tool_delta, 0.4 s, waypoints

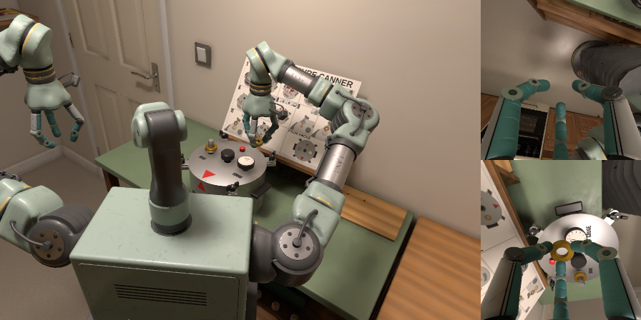R 70 515 850, 1 100 -1, -98 1 -19, 33, tips 0 -23 147, 22 13 146, -21 12 147. L -429 443 708, 0 100 0, 99 0 16, 41, tips 0 29 146, 25 -14 146, -25 -14 146. Base. Camera 771, 2 57 82, 100 -4 0

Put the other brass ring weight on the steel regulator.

R408622506500498490485t500508497i488493495m512495495 L500499500500500500501t500500500i500499500m500500500 B500500500
